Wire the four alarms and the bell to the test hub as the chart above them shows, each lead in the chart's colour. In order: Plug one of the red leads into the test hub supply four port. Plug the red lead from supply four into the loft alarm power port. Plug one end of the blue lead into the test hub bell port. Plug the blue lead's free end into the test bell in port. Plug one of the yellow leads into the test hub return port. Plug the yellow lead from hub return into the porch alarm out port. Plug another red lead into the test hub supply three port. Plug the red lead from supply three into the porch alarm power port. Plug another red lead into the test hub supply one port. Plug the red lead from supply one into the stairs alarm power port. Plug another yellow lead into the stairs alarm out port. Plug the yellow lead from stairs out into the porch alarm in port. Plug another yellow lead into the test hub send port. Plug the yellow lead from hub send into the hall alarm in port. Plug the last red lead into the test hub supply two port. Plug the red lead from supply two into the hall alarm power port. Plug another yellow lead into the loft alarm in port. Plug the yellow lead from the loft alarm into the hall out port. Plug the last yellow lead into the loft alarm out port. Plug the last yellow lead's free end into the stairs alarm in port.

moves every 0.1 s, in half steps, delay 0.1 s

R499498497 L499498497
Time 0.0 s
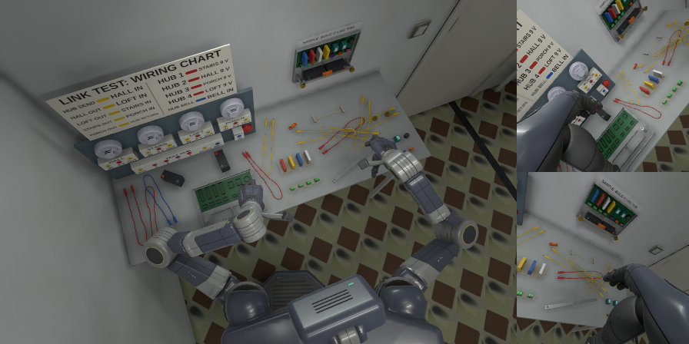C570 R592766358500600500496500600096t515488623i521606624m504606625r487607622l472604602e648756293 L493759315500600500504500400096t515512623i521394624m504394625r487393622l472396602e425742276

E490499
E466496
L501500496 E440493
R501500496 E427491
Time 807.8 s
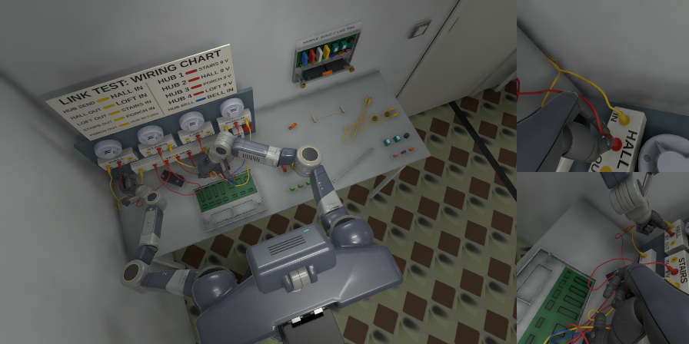C570 R446816362517598505405517473013t517527606i518567608m506543574r490540566l478539560e537765355 L347817365451490587565429528000t515462625i516445626m506455563r490457556l478458551e396782257

hold
hold
L502496505
L501496509
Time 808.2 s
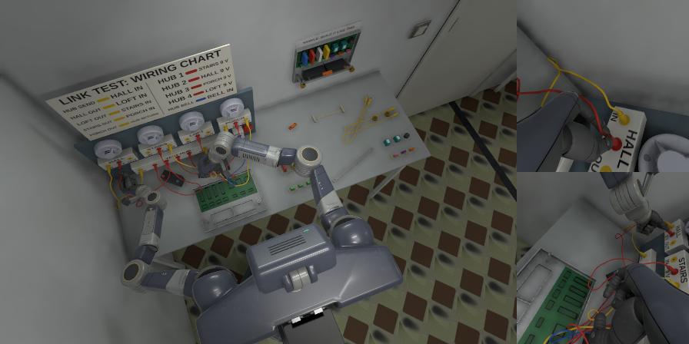C570 R446816362517598505405517473013t517527606i518567608m506543574r490540566l478539560e537765355 L347818365451490587565429528000t515462625i516445626m506455563r490457556l478458551e396782258

L501496513
L500496517
L498496521
L499496525
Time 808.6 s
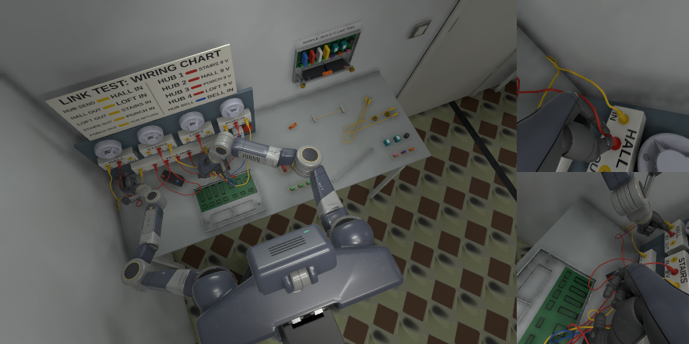C570 R446816362517598505405517473013t517527606i518567608m506543574r490540566l478539560e537765355 L346817366451490586565429528000t515462625i516445626m506455563r490457556l478458551e396782260

L501496526
L499498519
L501496520
hold
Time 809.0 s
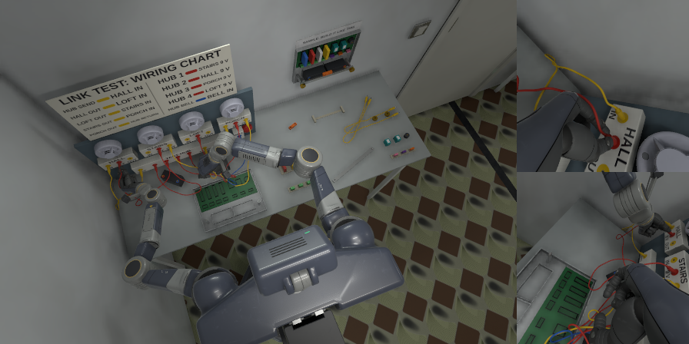C570 R446816362517599505405517473013t517527606i518567608m506543574r490540566l478539560e537765355 L346817367451490586565429528000t515462625i516445626m506455563r490457556l478458551e396782261

L499496519
hold
hold
hold
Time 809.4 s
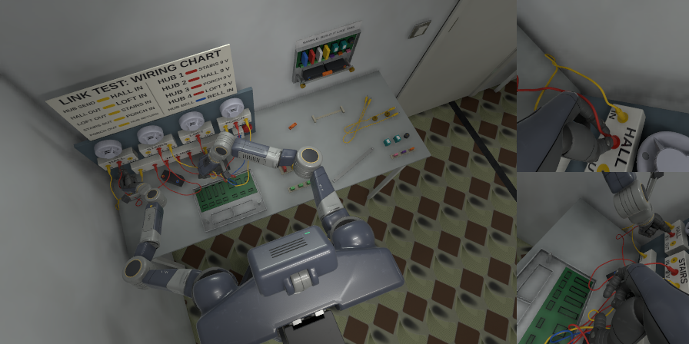C570 R446816362517598505405517473013t517527606i518567608m506543574r490540566l478539560e537765355 L346817367451490586565429528000t515462625i516445626m506455563r490457556l478458551e396782261

hold
L500496511
L502498501m500500501r500501501l501501501
L503498499
L503498497
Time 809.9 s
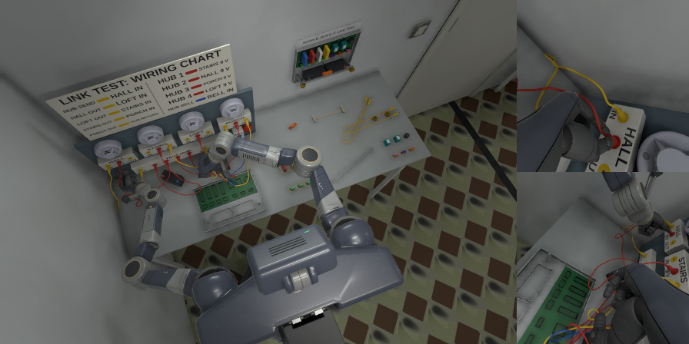C570 R446816362517598505405517473013t517527606i518567608m506543574r490540566l478539560e537765355 L346818367452490587565429528000t515462625i516445626m506455564r490458557l478459552e396782260

hold
Lm500500499r500499499l500499499
hold
hold
Lt501490497
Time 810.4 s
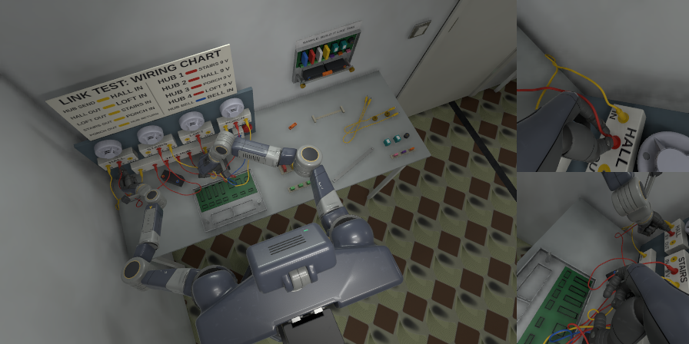C570 R446816362517598505405517473013t517527606i518567608m506543574r490540566l478539560e537765355 L346818367452490587565429528000t515462625i516445626m506455564r490457557l478458551e396782259

Lt501495498i501504498m500500502r500501502l500500501
Lt501505500i500494500m500501503r500500504l501501502
Lt500511500i499487500m500501506r500501504l501502507
Lt500512500i499487500m500501508r500502507l501502506
Li499488500
